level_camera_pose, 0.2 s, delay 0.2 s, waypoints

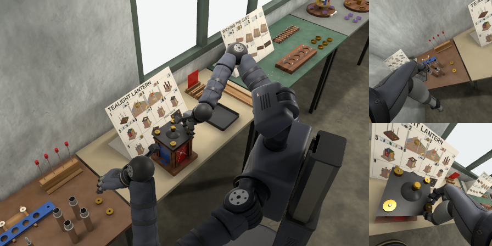R 18 1098 1069, -1 100 -1, -35 0 94, 27, tips 15 26 124, 23 68 126, 6 67 125, -10 40 66, -22 40 59. L -205 940 640, 0 100 0, 90 0 -44, 96, tips 15 12 123, 21 -106 124, 4 -106 125, -13 -107 122, -28 -104 102. Base. Camera 1287, 0 70 71, 100 0 0
R505775517499600499465500594027t500500500i500500500m500500500r500500500l500500500 L449735410500600500590500456096t500500500i500500500m500500500r500500500l500500500 B500500500

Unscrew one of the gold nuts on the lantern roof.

R505775517500600499530500595027i500499500l501499500
